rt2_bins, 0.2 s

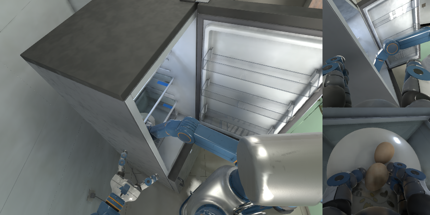R 715 22 75, 72 -5 -70, 3 -99 10, 37, tips 0 -30 115, 15 29 117, -16 30 117. L 328 202 532, 32 -94 -12, -89 -26 -36, 115, tips 0 72 116, 15 -71 117, -15 -71 117. Camera 71 181 1168, 51 -27 -82, -64 -75 -15

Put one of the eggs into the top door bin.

0 127 128 128 128 128 128 206 128 128 128 128 128 128 128 128 128 128 128 128 128 128 128 0 128 128 128 128 128 128 128 128 128
